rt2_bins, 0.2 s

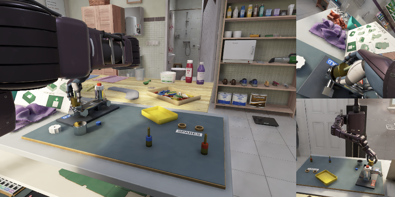R 547 140 913, 0 0 -100, 38 92 0, 43, tips 14 10 105, 22 66 106, 3 66 105, -8 34 48, -18 34 43. Base. Camera -114 -383 1155, 92 26 -30, 27 -96 -1

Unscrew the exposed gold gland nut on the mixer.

0 131 134 129 128 128 111 0 128 111 125 127 141 127 129 141 128 128 128 131 128 127 130 128 128 128
